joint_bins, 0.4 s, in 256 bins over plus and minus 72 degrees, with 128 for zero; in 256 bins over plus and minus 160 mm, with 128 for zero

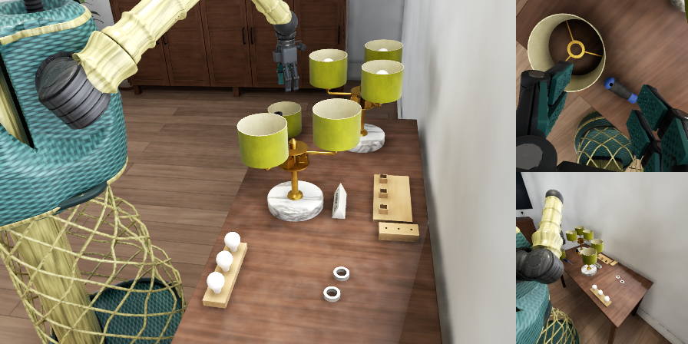R joints 120 -14 24 70 -19 -52 47, 847 140 232, 0 -1 -100, -18 -98 1, 70. Torso joints 689. Base. Camera 0 -1370 937, 35 77 -53, 89 -46 -7

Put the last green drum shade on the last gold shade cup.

113 125 134 112 116 124 119 159 128 128 128 128
